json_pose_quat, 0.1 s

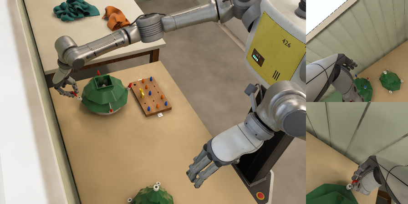R 788 -383 113, -42 3 -91, 91 -6 -42, 5, tips 17 39 135, 26 60 136, 7 60 135, -11 46 62. L 563 301 441, 0 0 -100, -100 0 0, 104, tips 9 10 133, 25 -112 135, 6 -113 135, -11 -113 131. Base. Camera 875 543 1059, -31 -59 -75, -91 41 6
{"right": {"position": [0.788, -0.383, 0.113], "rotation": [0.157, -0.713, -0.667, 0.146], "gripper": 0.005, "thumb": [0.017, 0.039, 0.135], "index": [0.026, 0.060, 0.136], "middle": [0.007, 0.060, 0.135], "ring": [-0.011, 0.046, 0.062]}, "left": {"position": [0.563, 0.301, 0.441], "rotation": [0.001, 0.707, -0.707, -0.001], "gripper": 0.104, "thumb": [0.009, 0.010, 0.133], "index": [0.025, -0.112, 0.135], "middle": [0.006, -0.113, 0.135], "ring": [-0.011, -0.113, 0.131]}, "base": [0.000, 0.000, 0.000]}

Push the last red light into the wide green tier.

{"right": {"position": [0.786, -0.383, 0.112], "rotation": [0.158, -0.713, -0.667, 0.146], "gripper": 0.000, "thumb": [0.018, 0.045, 0.133], "index": [0.025, 0.055, 0.134], "middle": [0.007, 0.058, 0.134]}, "left": {"position": [0.564, 0.300, 0.441]}}
